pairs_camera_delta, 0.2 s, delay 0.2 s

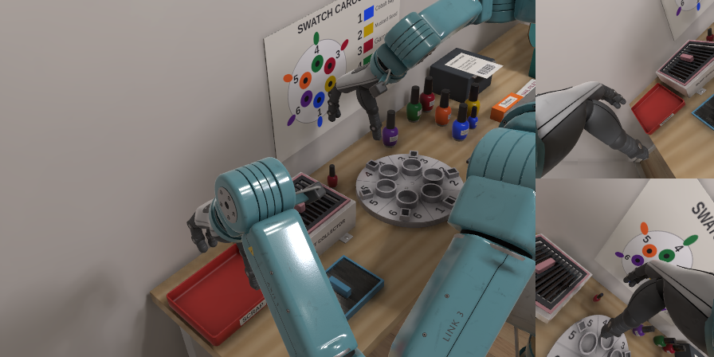R 165 -105 1102, 9 78 62, -68 -41 61, 91, tips 15 -6 124, 21 99 126, 4 101 125. L -52 115 816, 9 77 63, 65 43 -62, 91, tips 15 6 124, 21 -99 126, 4 -100 125. Camera 808, -9 -77 -63

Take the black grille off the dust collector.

R: position x=-6 y=+6 z=-5 rotation rx=-6.7 ry=+9.3 rz=+10.0 grip=-35 thumb thumb_x=+0 thumb_y=+19 thumb_z=+0 index index_x=+0 index_y=-18 index_z=+0 middle middle_x=+0 middle_y=-20 middle_z=+0 | L: position x=-6 y=-2 z=+21 rotation rx=+1.4 ry=+12.4 rz=+10.1 grip=-35 thumb thumb_x=+0 thumb_y=-19 thumb_z=+0 index index_x=+0 index_y=+18 index_z=+0 middle middle_x=+0 middle_y=+19 middle_z=+0
